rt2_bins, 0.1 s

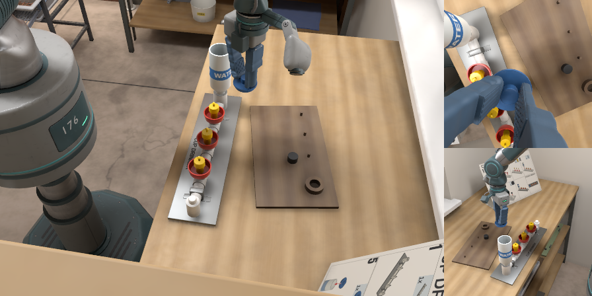R 577 145 205, 1 -1 -100, 91 -42 1, 20. Base. Camera 763 -561 795, -22 62 -75, 94 33 0

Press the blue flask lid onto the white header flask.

0 114 142 138 128 128 128 254 128 128 128
